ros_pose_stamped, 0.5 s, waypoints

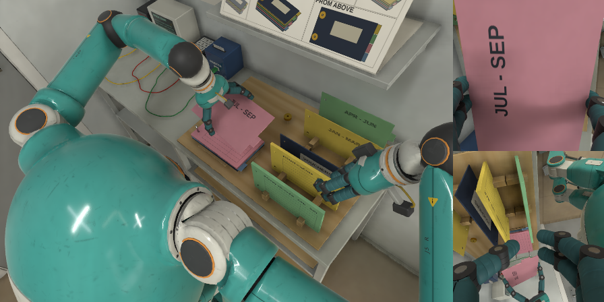R 265 -367 264, 7 55 -84, -94 31 13, 20, tips 0 -19 145, 12 17 146, -12 18 146. L 397 -50 196, 29 -12 -95, -87 38 -31, 126, tips 0 72 146, 12 -73 146, -12 -71 146. Base. Camera -37 -397 786, 44 40 -81, 49 -86 -16
right_pose: {position: {x: 0.2646, y: -0.3668, z: 0.2640}, orientation: {x: -0.545, y: 0.788, z: 0.214, w: 0.191}}
right_gripper: {position: 0.0196}
right_thumb: {thumb_x: 0.0000, thumb_y: -0.0189, thumb_z: 0.1453}
right_index: {index_x: 0.0115, index_y: 0.0175, index_z: 0.1464}
right_middle: {middle_x: -0.0115, middle_y: 0.0181, middle_z: 0.1464}
left_pose: {position: {x: 0.3974, y: -0.0496, z: 0.1963}, orientation: {x: -0.541, y: 0.826, z: -0.130, w: 0.089}}
left_gripper: {position: 0.1261}
left_thumb: {thumb_x: 0.0000, thumb_y: 0.0719, thumb_z: 0.1461}
left_index: {index_x: 0.0115, index_y: -0.0728, index_z: 0.1463}
left_middle: {middle_x: -0.0115, middle_y: -0.0715, middle_z: 0.1463}
base: {forward: 0.0000, left: 0.0000, turn_left: 0.000}

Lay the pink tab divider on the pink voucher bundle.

right_pose: {position: {x: 0.2594, y: -0.3447, z: 0.1921}, orientation: {x: -0.585, y: 0.767, z: 0.161, w: 0.209}}
right_gripper: {position: 0.0200}
right_thumb: {thumb_x: 0.0000, thumb_y: -0.0198, thumb_z: 0.1452}
right_index: {index_x: 0.0115, index_y: 0.0176, index_z: 0.1463}
right_middle: {middle_x: -0.0115, middle_y: 0.0177, middle_z: 0.1464}
left_pose: {position: {x: 0.4154, y: 0.0005, z: 0.1015}, orientation: {x: -0.585, y: 0.810, z: -0.024, w: 0.034}}
left_gripper: {position: 0.1116}
left_thumb: {thumb_x: 0.0000, thumb_y: 0.0607, thumb_z: 0.1491}
left_index: {index_x: 0.0115, index_y: -0.0654, index_z: 0.1488}
left_middle: {middle_x: -0.0115, middle_y: -0.0618, middle_z: 0.1488}
